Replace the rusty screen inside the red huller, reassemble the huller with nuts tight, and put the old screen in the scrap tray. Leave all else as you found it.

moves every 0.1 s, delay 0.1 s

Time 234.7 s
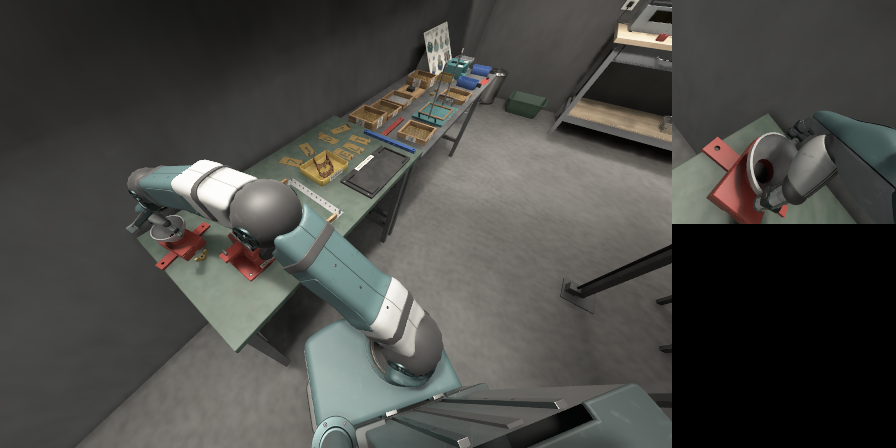C553 R370636355501600501411500545085t515498624i521597626m504597625e473562305

R501487500t503556490
R503476500
R509463501
R517454501500501500500t504559488i499461497m500478498
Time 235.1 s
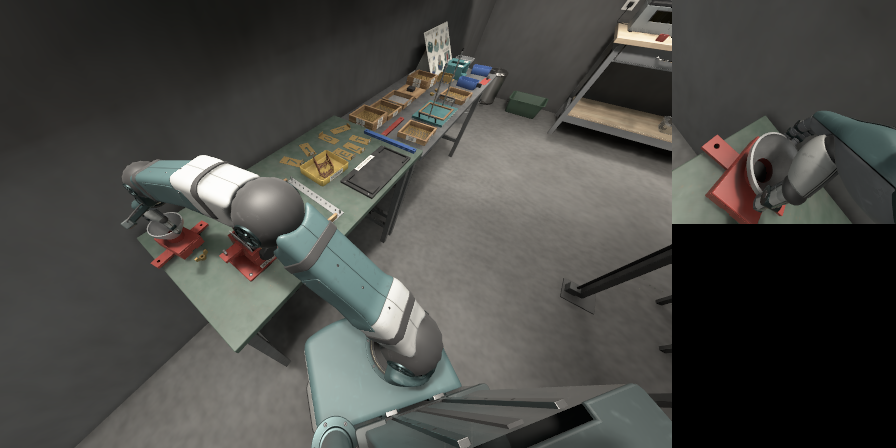C553 R371631355501600501411500545085t515498624i521597625m504598625e474560305

R528454502500502500500
R537459501500503500500
R543466501500504500500
R545470500500504500500
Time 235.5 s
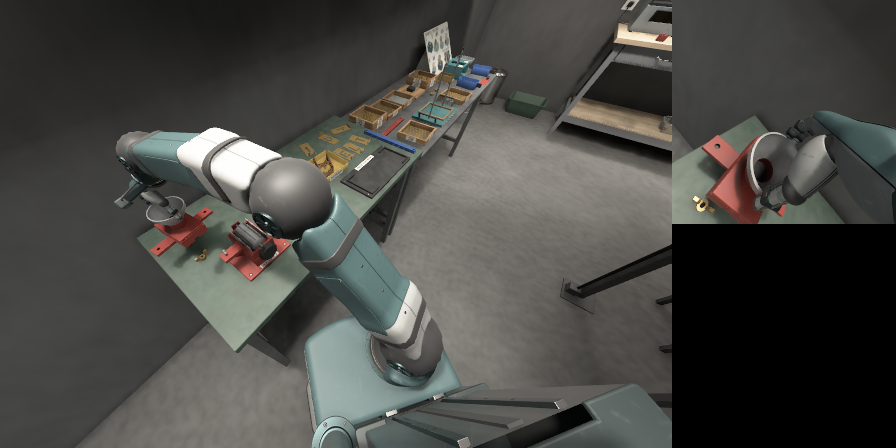C553 R383614355501600501412500548084t515498624i521597625m504598625e484550301

R547475499500504500500
R549478497500504499500
R551481496500504499500
R552484495500504499500
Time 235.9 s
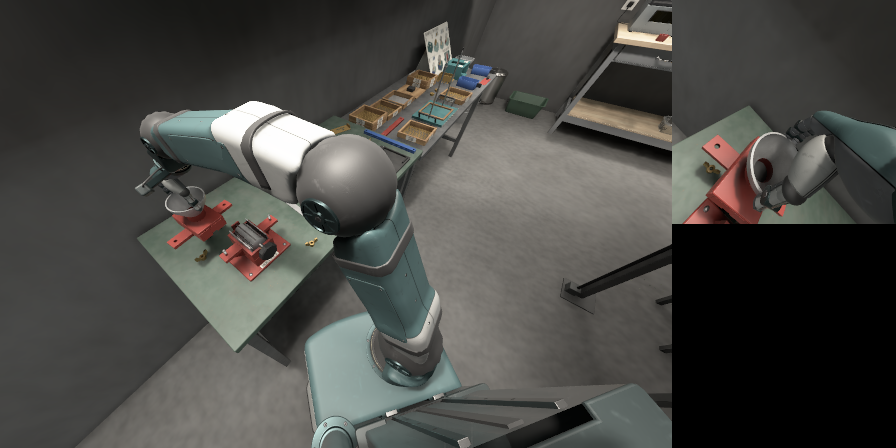C553 R402605354500600501415500553084t516498624i521597625m504598625e500539295

R553489494500504499500
R551493493500505499500
R546500492500504500500
R538507493500503499500
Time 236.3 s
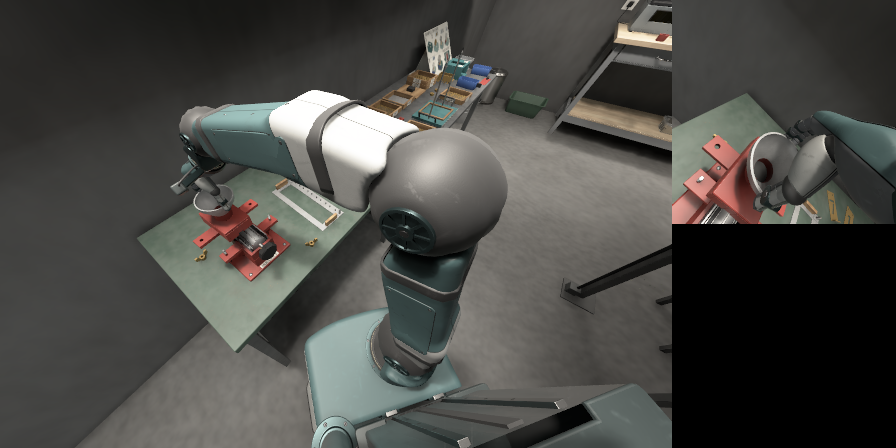C553 R423601351500600501419500558084t516498624i521597625m504598625e517533286

R524513496500502499500
R511514498
R503509500
Rt502559488m501478498
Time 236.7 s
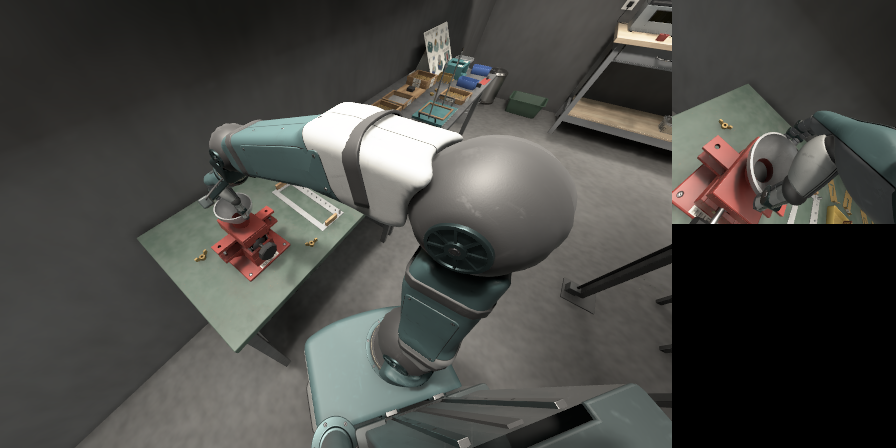C553 R432607349501600502420500560085t516498624i521597625m504598625e524531281

hold
hold
R501500501
R501502503500501499500
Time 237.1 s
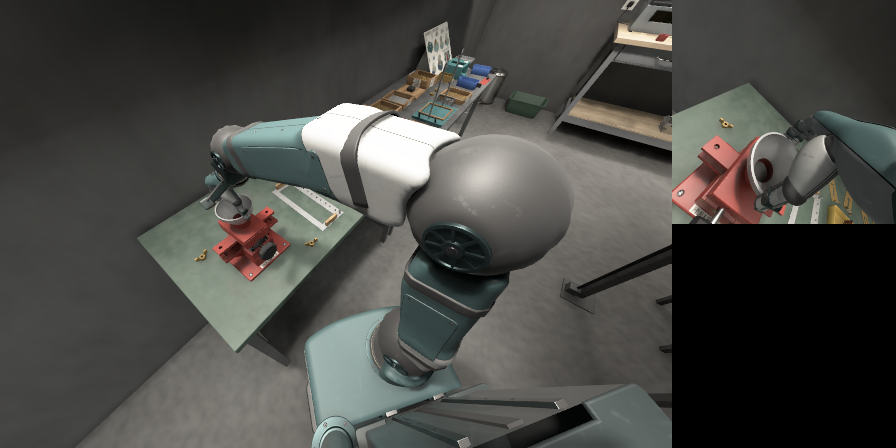C553 R432607350501600502420500560085t514498624i521597625m504598625e524531281

R501502502
R501501501
R501501500500500500500
R501502500
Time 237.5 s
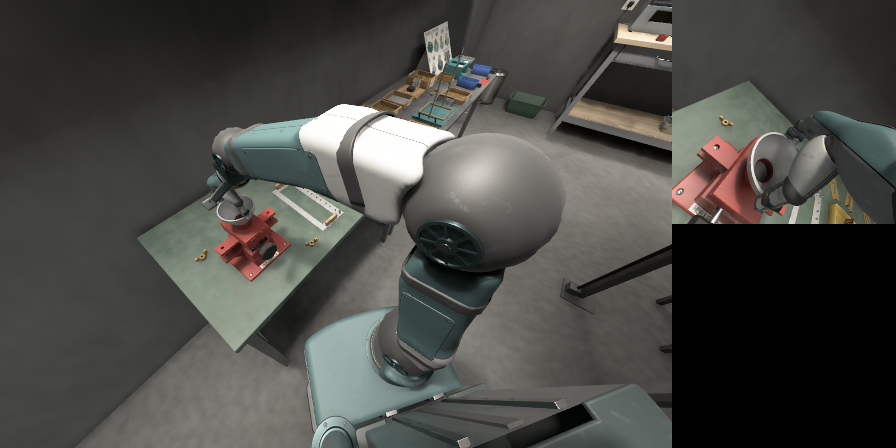C553 R432609350502600501420501560085t514498624i521597625m504598625e523531282

R500504500t505559488i499460498
R501505500
hold
hold
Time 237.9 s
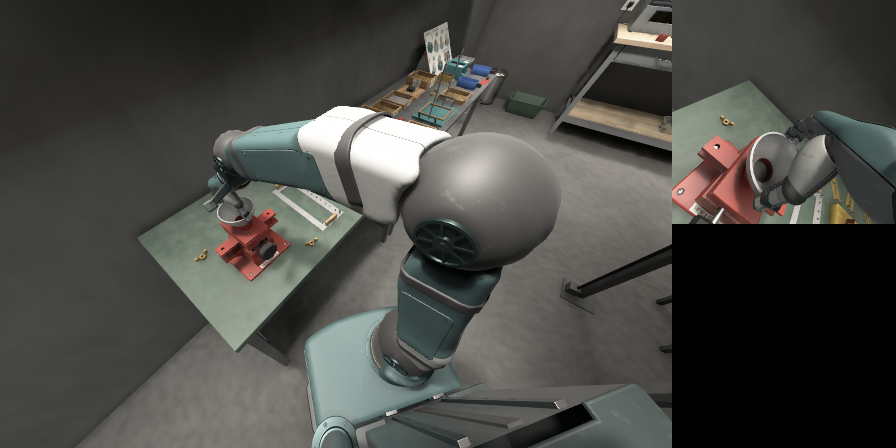C553 R432611350502600501420501560085t516498624i522597625m505598625e522531282

hold
hold
hold
hold
R500500500
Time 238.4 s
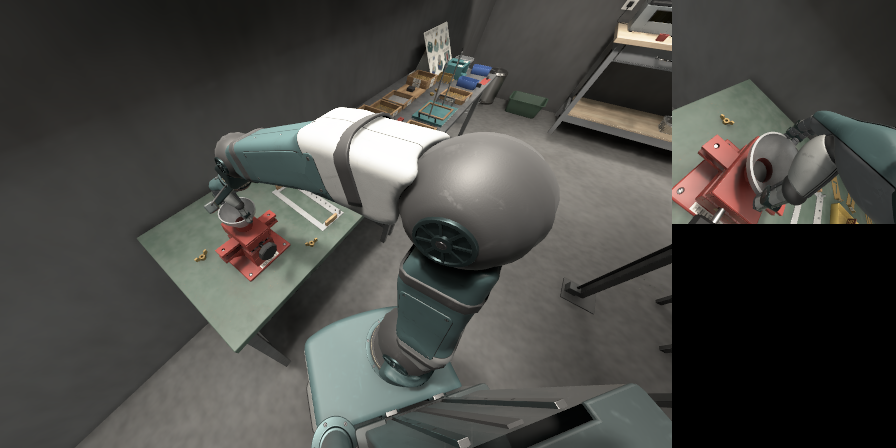C553 R432611350502600501420501560085t516498624i522597625m505598625e522531282

R500502500
R500503500
R501502500
R500501501
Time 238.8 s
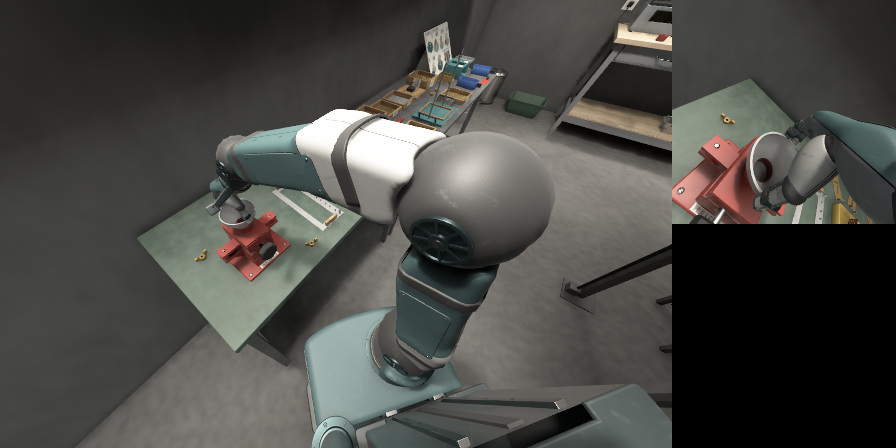C553 R432613350502600501420501560085t516498624i522597625m504598625e522532283

R498500501
R498499500
R499498497
R500498496
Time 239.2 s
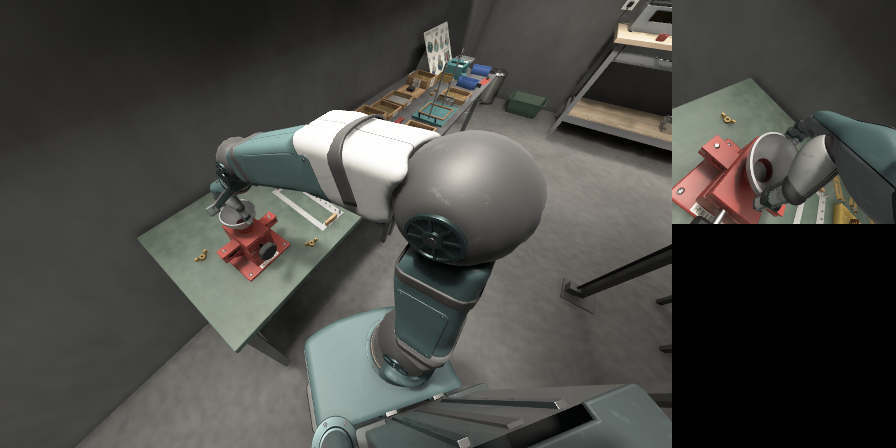C553 R432614351502600501420502561085t516498624i521597625m504597625e521532283

R502498497
R504498499
R504498500
R503498501
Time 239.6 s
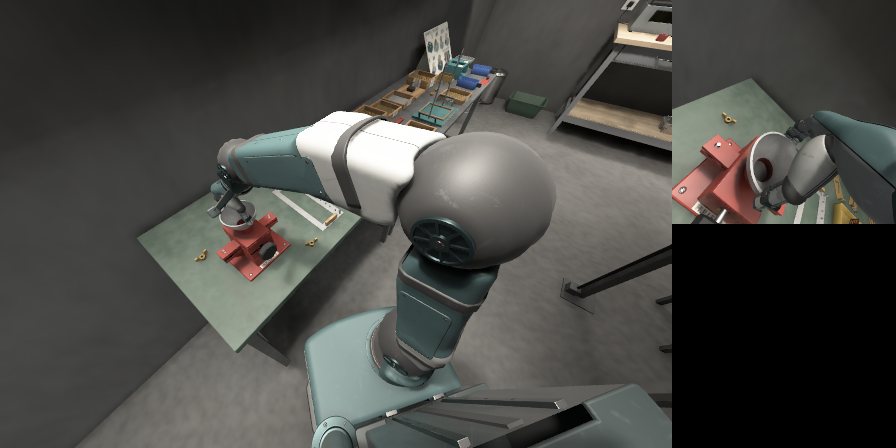C553 R432614350502600501420501560085t516498625i521598625m504598625e522532283

R502498502
R500498503
R499499503
R499500500
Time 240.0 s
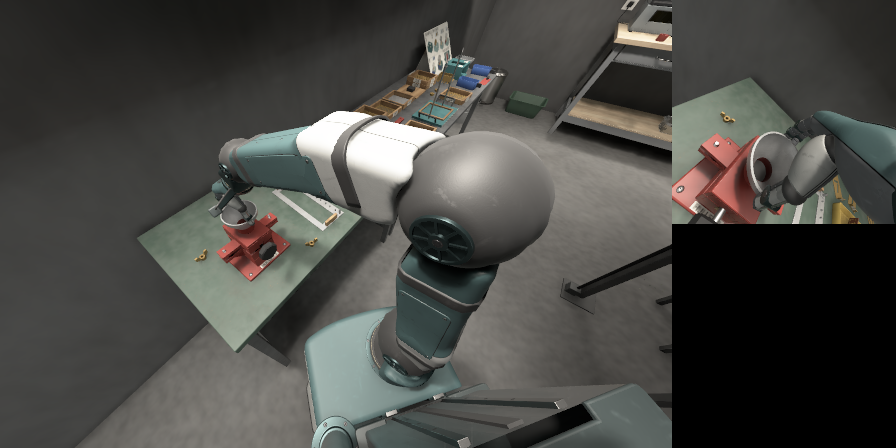C553 R432614351502600501420501561085t516498624i521598625m504598625e522532283

R500500498
R500499498
hold
Rt502559487
hold
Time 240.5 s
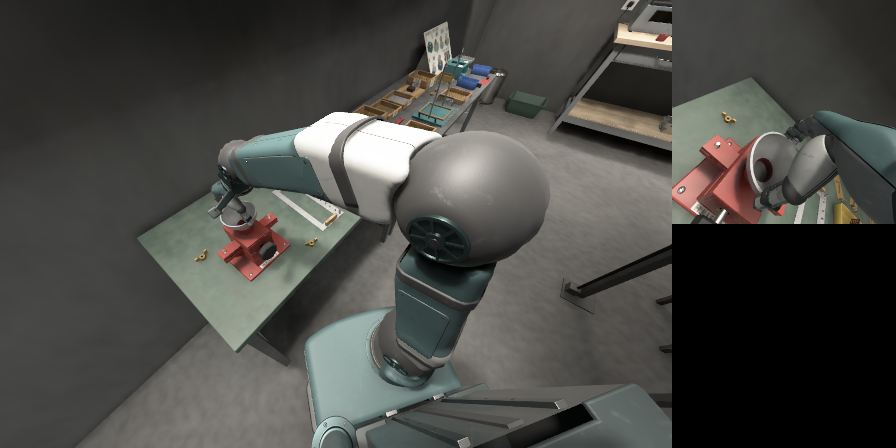C553 R432615350502600501420501560085t516498624i521598625m504598625e521532283

R501500500t501546495i499469500m500483499
R501501500t501516501i500490501m500494500
R501501500t501499500i500501500m500501500
R501501500t500497500i500503500m500503500
